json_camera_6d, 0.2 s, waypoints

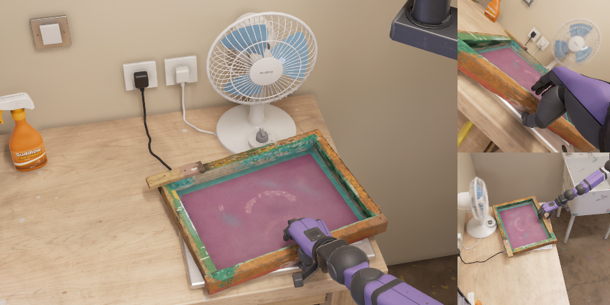R 143 212 1653, -12 45 89, -38 -85 38, 51, tips 15 14 122, 19 81 123, 4 79 123, -13 80 120, -27 83 106. Base. Camera 1366, 0 -71 -70
{"arm": {"position": [0.143, 0.212, 1.653], "rotation": [-0.918, 0.289, -0.272, -0.378, -0.846, 0.376], "gripper": 0.051, "thumb": [0.015, 0.014, 0.122], "index": [0.019, 0.081, 0.123], "middle": [0.004, 0.079, 0.123], "ring": [-0.013, 0.080, 0.120], "little": [-0.027, 0.083, 0.106]}, "base": [0.000, 0.000, 0.000]}

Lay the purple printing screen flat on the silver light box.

{"arm": {"position": [0.143, 0.196, 1.636], "rotation": [-0.918, 0.285, -0.275, -0.370, -0.867, 0.335], "gripper": 0.064, "thumb": [0.015, 0.008, 0.122], "index": [0.020, 0.087, 0.123], "middle": [0.004, 0.086, 0.122], "ring": [-0.013, 0.086, 0.119], "little": [-0.028, 0.087, 0.105]}, "base": [0.000, 0.000, 0.000]}
